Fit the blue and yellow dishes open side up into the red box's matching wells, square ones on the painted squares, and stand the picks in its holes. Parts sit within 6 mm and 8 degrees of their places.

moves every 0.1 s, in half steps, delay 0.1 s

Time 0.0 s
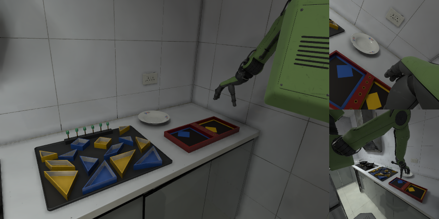C521 R582579498500600500438500579096t515488623i521606624m504606625r487607622e632467466

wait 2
Ri501500500r500489501
Ri502500500m501500500r500458494
Ri502500500m502500500r502437467
Rm502500500r503450448
Rr502478458
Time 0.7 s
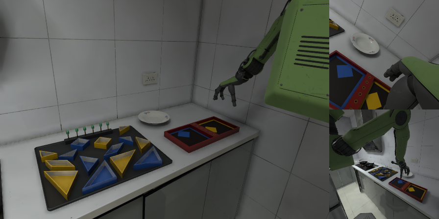C521 R582579498500600500438500579096t515488623i523605624m505606625r488550602e632467466

Rr501496480
Rr500499493
Rt500501500i500498501m500499500r500501494
R509498504502504504500t500509501i500488501m500491500r500501496
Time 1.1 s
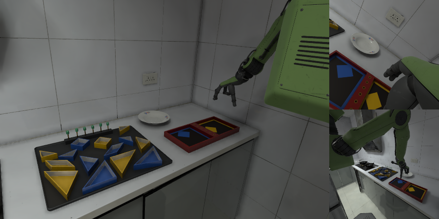C521 R582579498500600500438500579096t515488623i523606624m506606625r490539570e632467466

R525498514504512507500t500511501i500486501m500488500
R543498523506520513500t500514501i501489500m500488500
R560498530507528519500t500512500i501490500m500488500
R573500535509534522500t500513500i500489500m500488500
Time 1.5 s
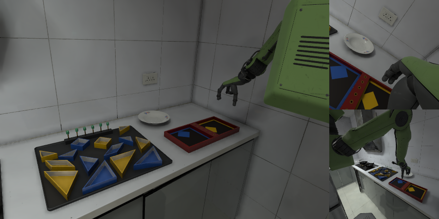C521 R587578500495600503445495583079t515499624i523591626m506595625r490540566e640470464

R586504542512540523500t500513500i500489500m500488500
R598508547514548524500t500512500i500489500m500488500
R604514551515554526500t500510500i500488500m500488500
R606518554517556525500t500509500i500487500m500488500
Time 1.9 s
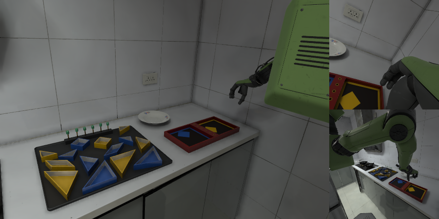C521 R606580511479596516478479595045t515517624i524576626m506578625r490540566e671492450

R603524558519558524500t500509500i500487500m500488500
R587526557517556521500t500510500i500493500m500489500
R565526557513552518500t500509500i500495500m500494500
R540522554509542513500t500504500m500496500
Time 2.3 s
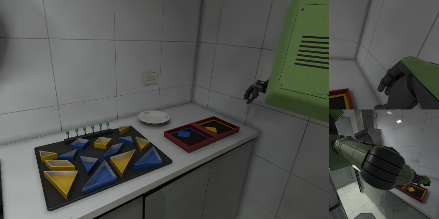C521 R624584522474590535516469594022t515526625i524563626m506564626r490540566e681515437

R521518546505534511500m500499500
R508508534504522507500t500506498i499496498m500496498r500500499
Rt500502500i500500499m501500500r500500499
R501496506i500501500r500500501
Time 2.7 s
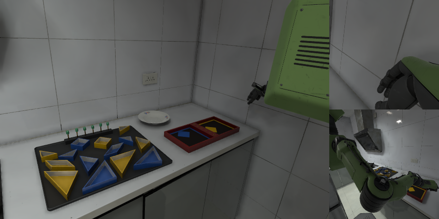C521 R630588532477586545542467585011t515533624i523559625m506559625r490540566e675536432

Rm500501501r500500501
hold
hold
hold
hold
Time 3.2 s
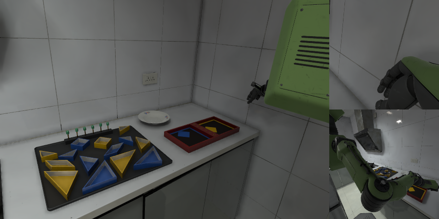C521 R630587532477586545542467585013t515533625i524561625m506560626r490540566e675536432

hold
B502500500
B511500503
B526500507
R496502504 B540500512
B546501513
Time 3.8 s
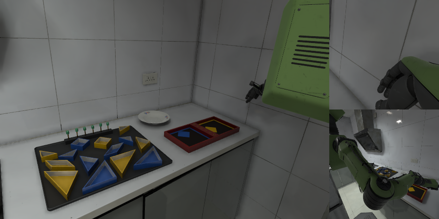C521 R625587537476586545541467585013t515533625i524561625m506560626r490540566e668536440

B541501513
B527500507
B511500503
B501500507
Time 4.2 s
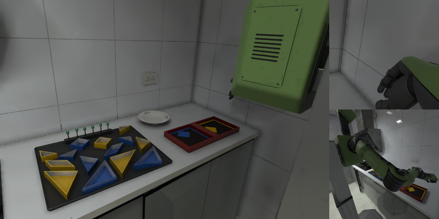C521 R608588551475587544538467587013t515533625i524561625m506560626r490540566e658536451

B498500517
B499500529
R492502506 B500500539
R493502504 B500500549
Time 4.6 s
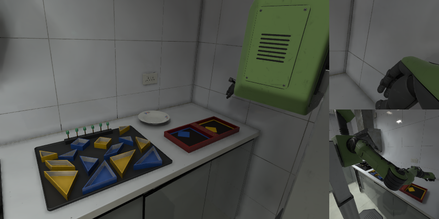C521 R599587551472586543533467588013t515533625i524561625m506560626r490540566e651536457

B499500557
R500498496 B499500565
B500500570
R496500500 B500500576
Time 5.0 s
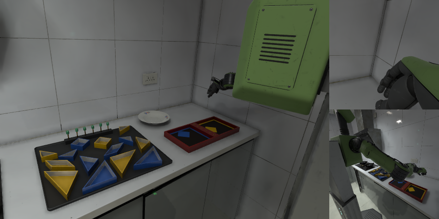C521 R571587552467586538520467592013t515533625i524561625m506560626r490540566e638537465

B500500580
R497500499 B499500582
B499500583
B499500583
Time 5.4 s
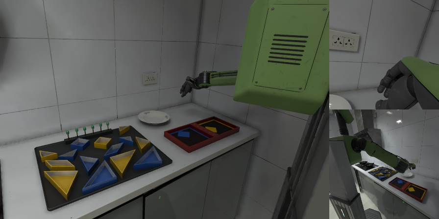C521 R528587546459586530498467594013t515533625i524561625m506560626r490540566e614537476

B500500582
B500500579
B500500574
B499500568
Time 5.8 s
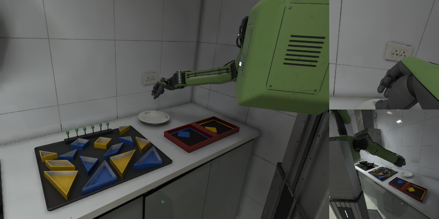C521 R487587529453586519476467591013t515533625i524561625m506560626r490540566e586537481

B499500561
R503498501 B500500553
B500500544
R501500502 B500500534
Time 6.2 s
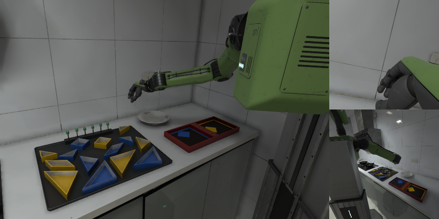C521 R459587509450586510460467586013t515533625i524561625m506560626r490540566e565537481

B500500525
B500500514
R504498503
hold
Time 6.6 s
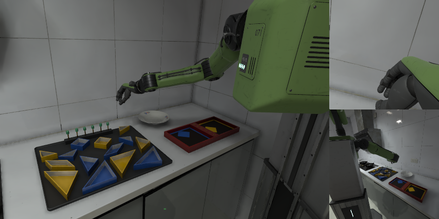C521 R448587500450586506454467582013t515533625i524561625m506560626r490540566e556537480

R503500501
hold
hold
R498512510501508497500
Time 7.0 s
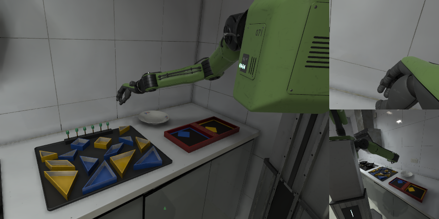C521 R448587500450586506454467582013t515533625i524561625m506560626r490540566e556536480

R495526521501516493500
R489544528500524487500
R483556529499526480500
R480570528495526469500
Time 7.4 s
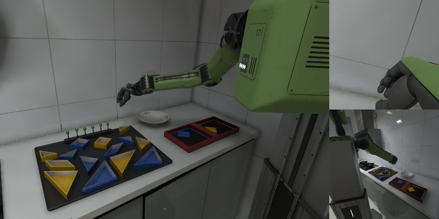C521 R447594505457589512462470587013t515533625i524561625m506560626r490540566e549548471

R483576529492524462500
R491574522487520457500
R502566517487514457500
R510550511488508463500
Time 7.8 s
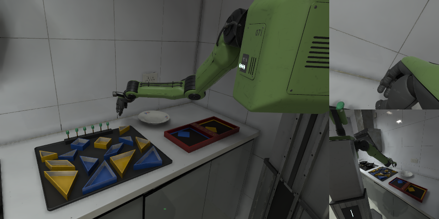C521 R445609509481598511469483594013t515533625i524561625m506560626r490540566e534555461

R513534504490504471500
R510516502495502485500
R504504500497502495500
hold
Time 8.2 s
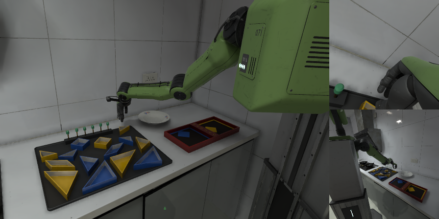C521 R448617510502600504471497596013t515533625i524561625m506560626r490540566e521553456

hold
R501514502498500501500
R502528504
R504536503496500502500
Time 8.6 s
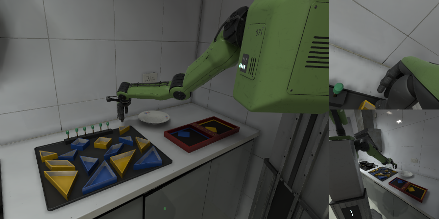C521 R448618510502600503471497596013t515533625i524561625m506560626r490540566e521553456

R504536503496500502500
R503536501494500501500
R500534500494500501500
R500526500
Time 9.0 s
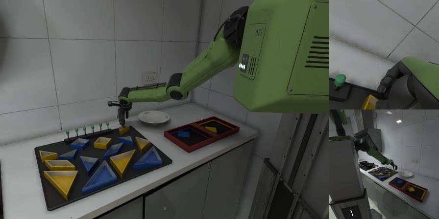C521 R448625511502600500471500596013t515533625i524561625m506560626r490540566e517552454

R501518502496500502500
R501510502
hold
hold
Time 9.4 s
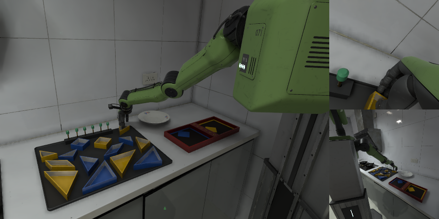C521 R448630511501600497471503596013t515533625i524561625m506560626r490540566e513550452

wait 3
Rt500506500i500495500m500495500
hold
Rt500506500i500494500m500494500
Rt500505500i500494500m500494500
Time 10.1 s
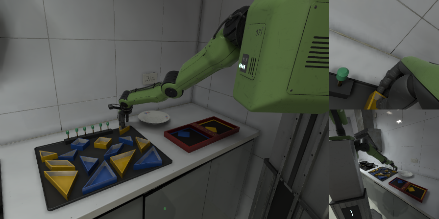C521 R448630511501600497471503596006t515537625i524558626m506557626r490540566e513550453

Rt500505500i500494500
Rt500504498i499499499m500498498r500500499
Rt501509496i499498498m500498497r500500498
Rt501513494i499496497m499496496r500500497
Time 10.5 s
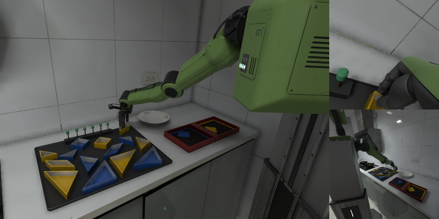C521 R448630511501600497471503596000t515538625i524553626m506553626r490540566e513550453

Rt501512496r500500497
Rt501510497i499495498m499495498r500500497
Rr500500497
Rr500500497
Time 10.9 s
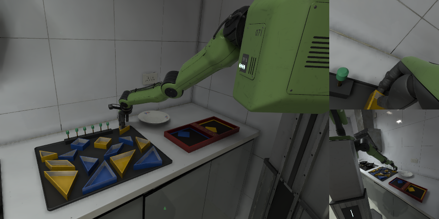C521 R448630511501600497471503596000t515540624i524554625m506554625r490540563e513550453

hold
R499496498r500501497
R499492498502500499500
R500486500
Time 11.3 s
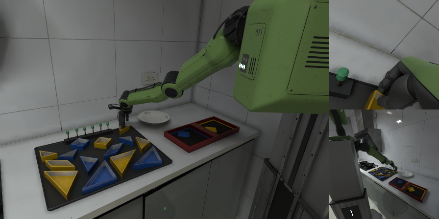C521 R448629510501600497471503596000t515540624i524554625m506554625r490541559e514551453

R502480499504500498500m500495498r500501498
R501468497506500499500
R501454497509500500500
R504446496507506501500
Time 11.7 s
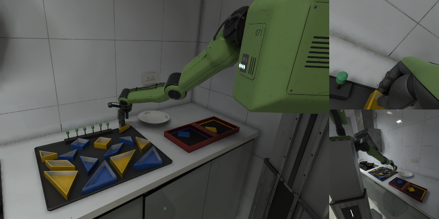C521 R448625510501600500471500596000t515540624i524554625m506554625r490542557e517552454

R511450495504520503500
R518458491497534504500
R524472486494544505500
R527480478494550505500
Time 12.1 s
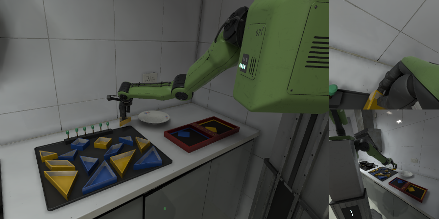C521 R451615510500600503484497599000t515540624i524554625m506554625r490542556e523554457

R529486470494552505500
R529490461494552505500
R528494454494552505500
R527498451496552504500
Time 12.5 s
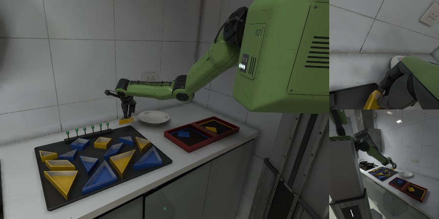C521 R456612504496600499521502598000t515540624i524554625m506554625r490542556e524555456

R526500449497552504500
R525502447500552504500
R524502450502554504500
R524502454504550503500
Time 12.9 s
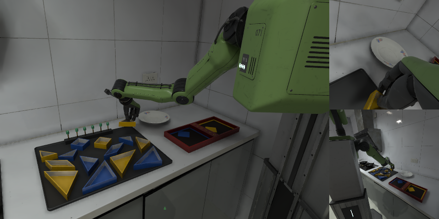C521 R462612492491600501559505581000t515540624i524554625m506554625r490542556e523558452

R521500462505544502500
R519500470504536500500
R513500478504530500500
R509500487502520499500
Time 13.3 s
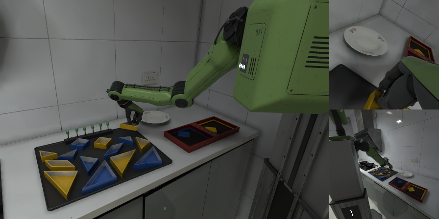C521 R466612485491599506579504561000t515540624i524554625m506554625r490542556e522559449

R504500494502508499500
hold
hold
R500500500
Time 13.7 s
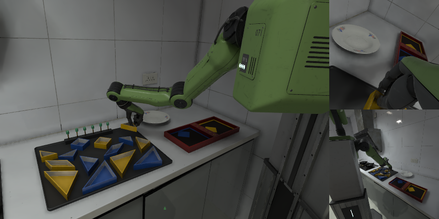C521 R467612484491599508584503554000t515540624i524554625m506554625r490542556e522560448

hold
R500500500500500500500
R500502500
hold
R499500498
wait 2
B500500497
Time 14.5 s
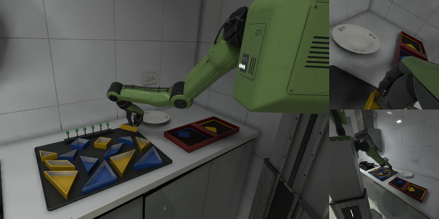C521 R467613484491599508584503554000t515540624i524554625m506554625r490542556e521560448

B500500489
B500500476
R503500501 B500500462
B500500450
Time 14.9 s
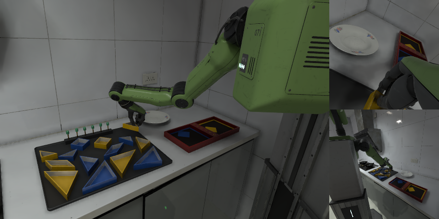C521 R471613487492599508586503552000t515540624i524554625m506554625r490542556e524560450

R502500504 B500500441
B500500433
B500500427
B500500422
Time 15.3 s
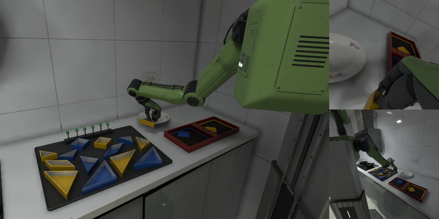C521 R493613503493599510593503537000t515540624i524554625m506554625r490542556e539560457

B500500421
R502498499 B500500421
B500500423
B500500427
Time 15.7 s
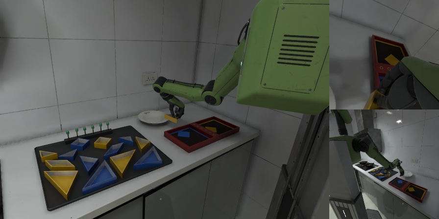C521 R531613520496599511599503512000t515540624i524554625m506554625r490542556e567559465

B500500434
R499500498 B500500443
B500500454
B500500466
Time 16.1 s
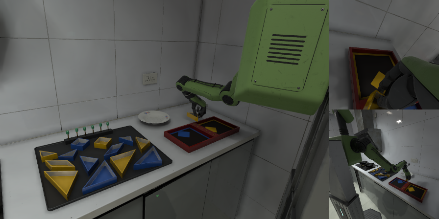C521 R561613526498599512600503494000t515540624i524554625m506554625r490542556e584560465

R497498499 B500500478
hold
R497498499
hold
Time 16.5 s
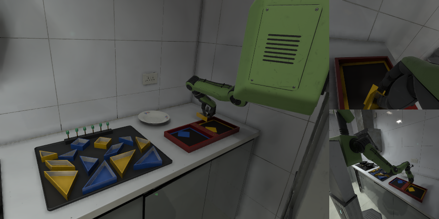C521 R569613527498599512599503488000t515540624i524554625m506554625r490542556e588559465

hold
hold
hold
R504514503493500499500
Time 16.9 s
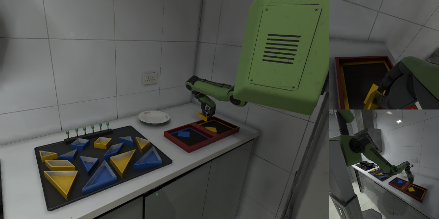C521 R569612527498599512599503489000t515540624i524554625m506554625r490542556e588560465

R508530507486498498500
R510538506481498498500
R511536504482498500500
R507530501
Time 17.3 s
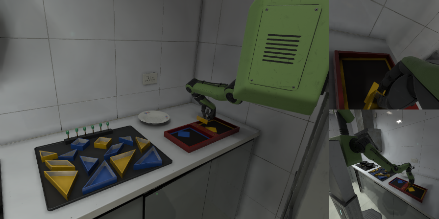C521 R571619528499600502599501489000t515540624i524554625m506554625r490542556e584558467

R503526501496500502500
R502524499501500502500
R500524500501500502500
R500522500501500502500
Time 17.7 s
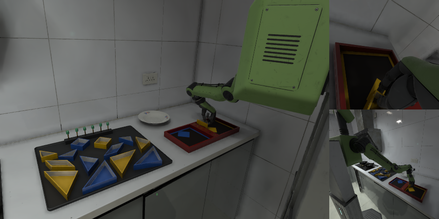C521 R572625527498600499599502489000t515540624i524554625m506554625r490542556e581556468

R496516500501500502500
R492508497501500502500
R489504496501500502500
R493504499
